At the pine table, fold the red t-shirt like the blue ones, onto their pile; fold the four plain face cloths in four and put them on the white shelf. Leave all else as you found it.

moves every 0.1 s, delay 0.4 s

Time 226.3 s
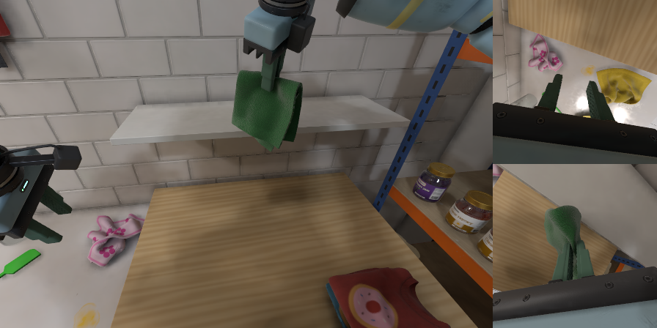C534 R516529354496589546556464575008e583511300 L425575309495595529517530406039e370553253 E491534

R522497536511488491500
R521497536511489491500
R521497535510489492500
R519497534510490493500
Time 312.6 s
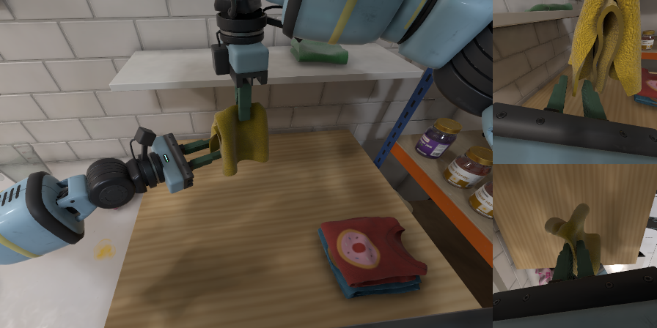C545 R502559338500600500526500403008e570521306 L488582343583508555550532420024e382581264 E494545

hold
L500500500500500500476
hold
hold
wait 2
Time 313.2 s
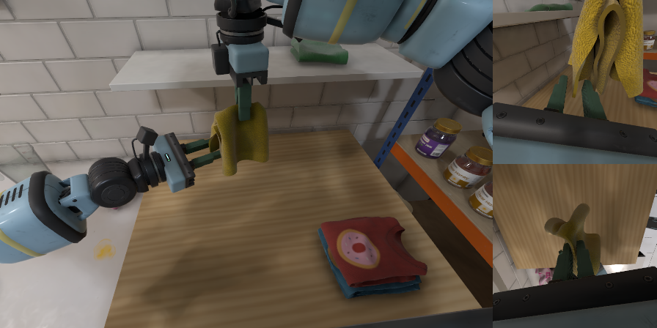C545 R502559338500600500526500403008e570521306 L488582343583508555550532420024e383582264 E494545

hold
hold
hold
hold
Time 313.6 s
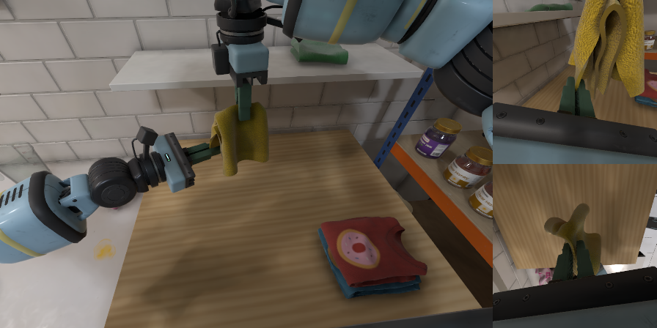C545 R502559338500600500526500403008e570521306 L488582344583508555550532420003e383582264 E494545

hold
hold
R500500500500500500517
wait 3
R500498500500500500515
R501492500e499491497
R503486500e500483494
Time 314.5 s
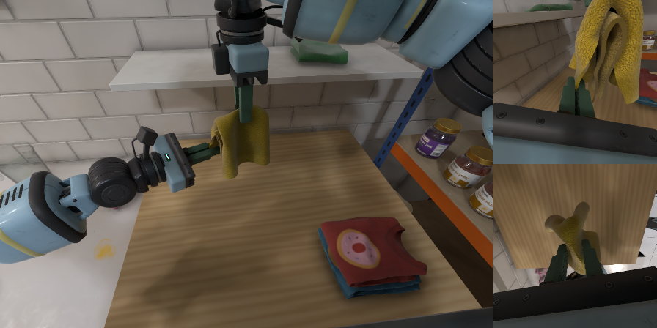C545 R502559338500600500526500403025e570521306 L488582344583508555550532420003e383582264 E494545

R506482501
R509483501500499500500 L499500499500500501500
R511490500500495500500 L495495497498500504500
R511502499500491500500 L490492495496501507500
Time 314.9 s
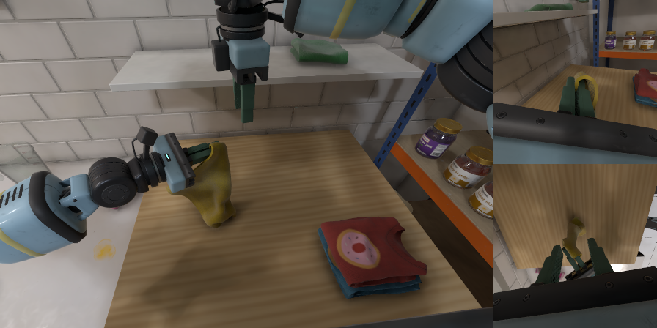C545 R502557338500600500526500403040e570520305 L488582344583508555550532420003e383582264 E494545

R511506499500489500500 L487490494495501509500
R511506499500488500500 L486490494494501510500
R510507498500487499500 L487491493493501511500
R509508498500486499500 L486490493494501511500
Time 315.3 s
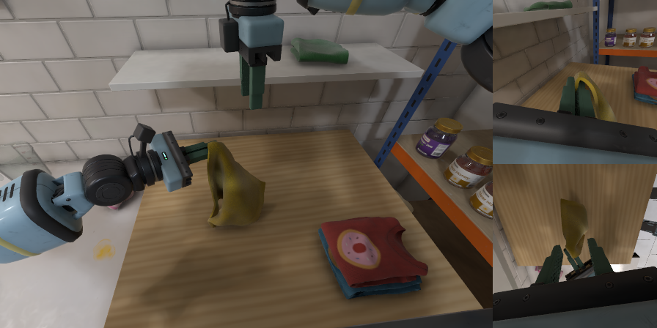C545 R506552338500600500531500405040e572515303 L487580342583513555549533419003e382581264 E494545

R506508498500486500500 L485489493494501511500
R503507497500485501500 L485488494493501512500
R502508497502485502500 L485488493492501513500
R500508498503484503500 L484488493492501514500
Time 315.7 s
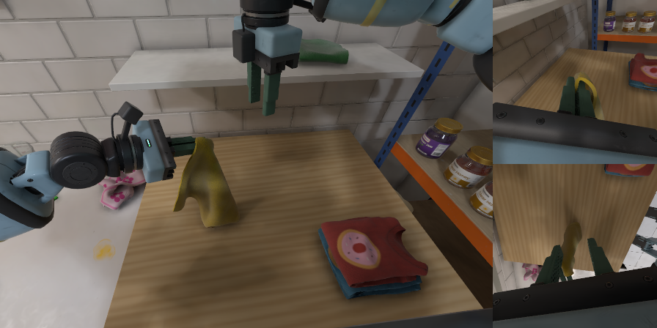C545 R511554337500600500548500412040e577517304 L481576339580530552542532415003e377571263 E494545

R499508498503483504500 L484487493492501514500
R499509497504483504500 L483486493491501514500
R499510497504483504500 L483487494491501515500
R498509497504483505500 L484487494491502515500e507474509
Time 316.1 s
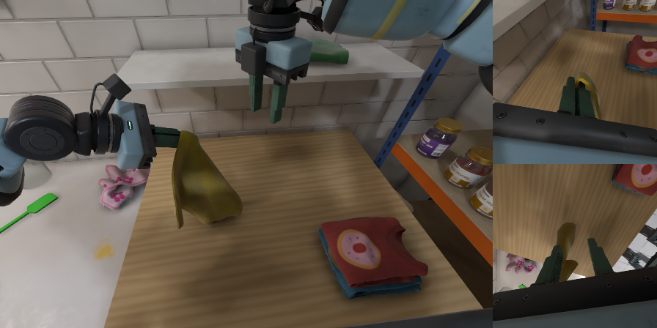C545 R512558336498600502567503425040e581520304 L474571336574549547536531412003e375562263 E494545

R497510497503482505500 L484486494491502515500
R497509497504482504500 L485486494491501515500
R497510497504482504500 L485488494491501516500
R496508497504483504500 L485487494491501515500
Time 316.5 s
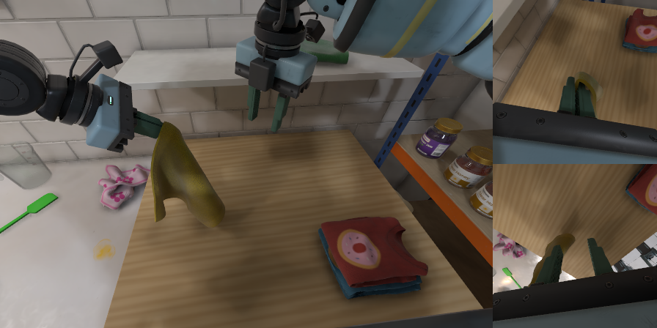C545 R512562335491599507583511446040e586524304 L466565333561569538528526408003e376552266 E494545

R496509497503484504500e505515502 L486487495492501514500
R495508497503484504500 L487487495492501514500
R494508497503485504500 L488488495492501514500
R494507497504485504500 L489488495493501513500
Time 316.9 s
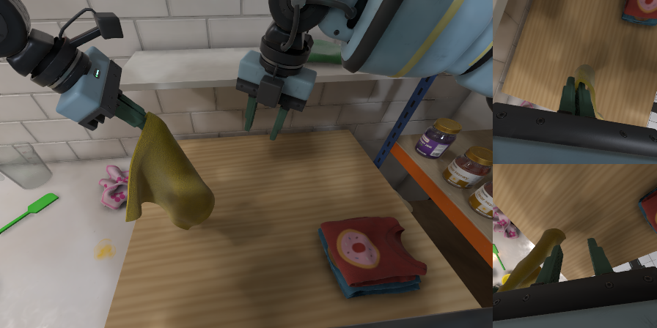C545 R510566334482598509594520471040e591529305 L460559331544586527520519404003e379542270 E494545

R494506497503486503500 L489489496493501511500
R494506497503487503500 L490490497493501511500
R493507497503488503500 L491491498494501511500e512479503
R494506498502489503500 L492491498495501510500e511475500
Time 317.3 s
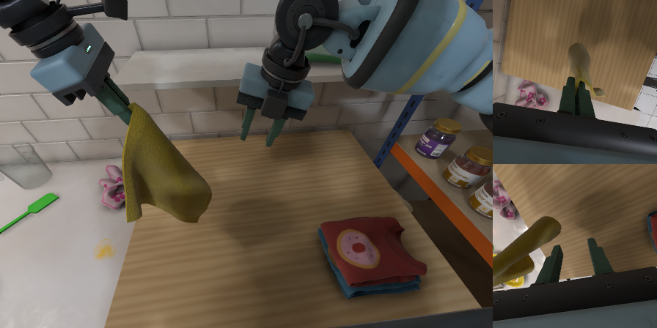C545 R508570333474596508596526495040e593534305 L454554328526595515516511402003e385534275 E494545

R494505498502489503500 L492491497495501509500e511475499
R493504498502490503500 L493492497495501509500e511481500
R495504498502494501500 L496495499496500506500e508487500
R498501500501498500500 Le504495500
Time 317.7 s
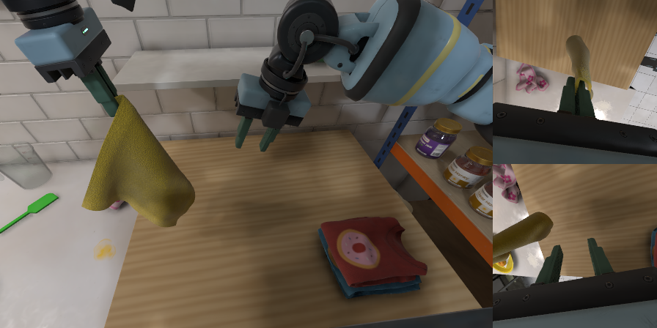C545 R505573331468595507594530515040e594538305 L450550327510599506513505401003e391526277 E494545

R500501500 L500501500
hold
hold
hold
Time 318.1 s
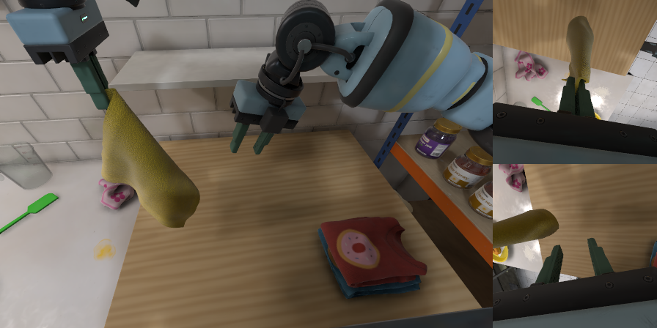C545 R503574331465593506591532527040e594540306 L448547326499600500512500401003e395518277 E494545

hold
hold
hold
hold
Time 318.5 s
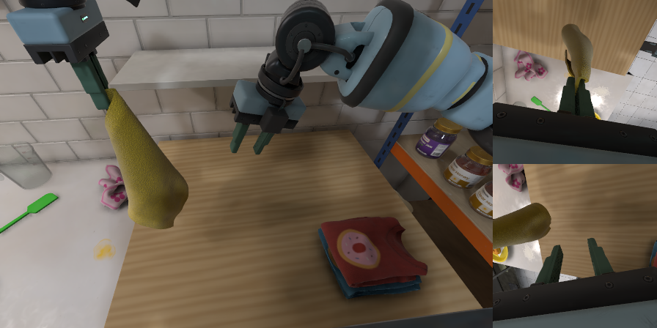C545 R503574331465594506591532527040e594540306 L448547326499600500512500401003e395518277 E494545

hold
hold
hold
hold
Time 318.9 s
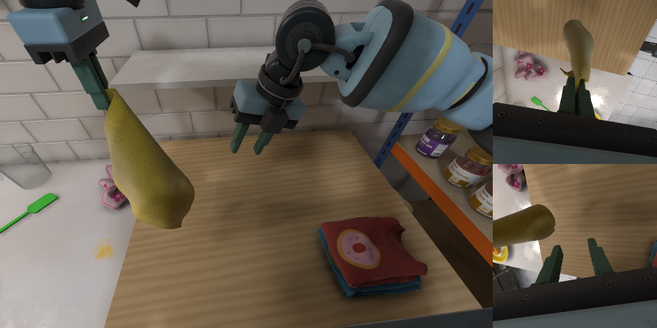C545 R503574331465594506591532527040e594541306 L448547326500600500512500401003e395518277 E494545

hold
hold
hold
hold
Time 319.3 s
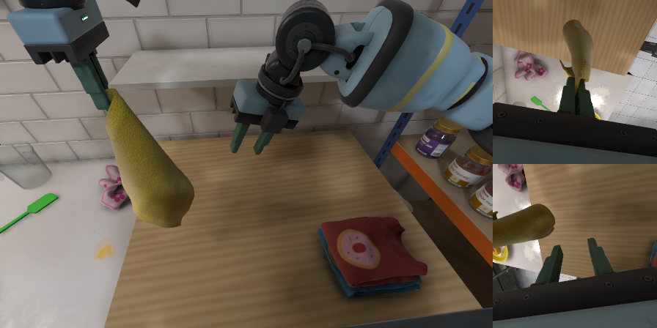C545 R503574331465594506591532527040e594541306 L448547326500600500512500401003e395518277 E494545

hold
hold
hold
hold
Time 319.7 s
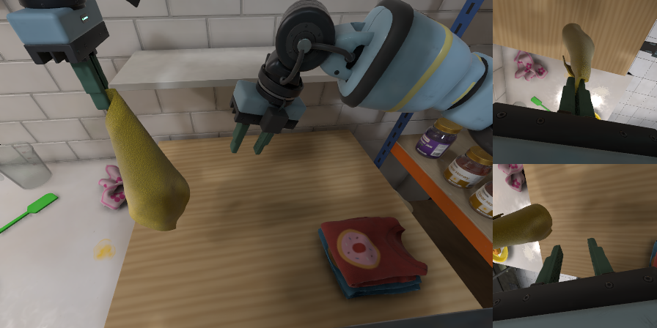C545 R503574331465594506591532527040e594541306 L448547326500600500512500401003e395518277 E494545

hold
hold
hold
hold
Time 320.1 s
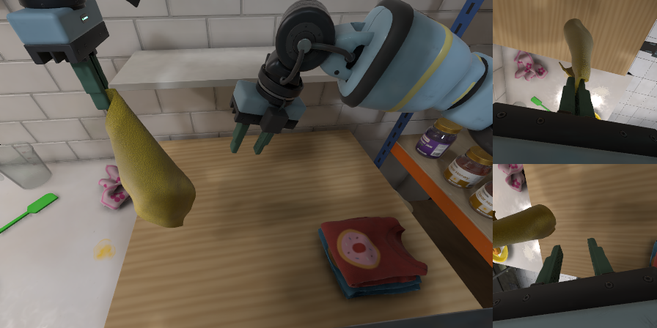C545 R503574331465594506591532527040e594540306 L448547326500600500512500401003e395518277 E494545

hold
hold
hold
hold
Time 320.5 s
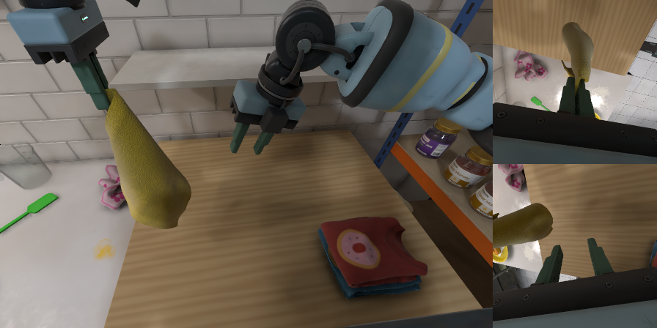C545 R503574331465594506591532527040e594540306 L448547326500600500512500401003e395518277 E494545

hold
hold
hold
hold
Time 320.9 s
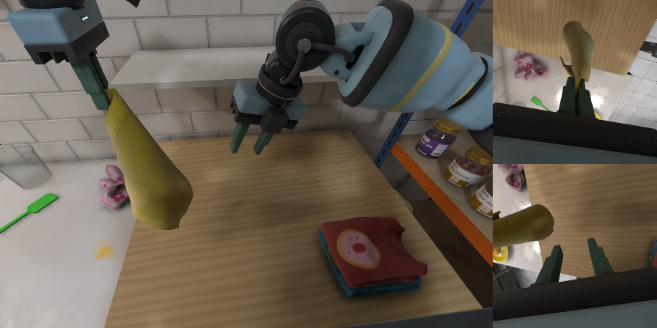C545 R503574331465594506591532527040e594540306 L448547326500600500512500401003e395518277 E494545

hold
hold
hold
hold
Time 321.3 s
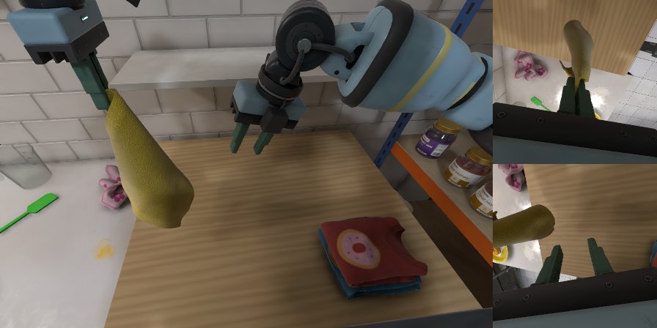C545 R503574331465594506591532527040e594540306 L448547326500600500512500401003e395518277 E494545

hold
hold
hold
hold
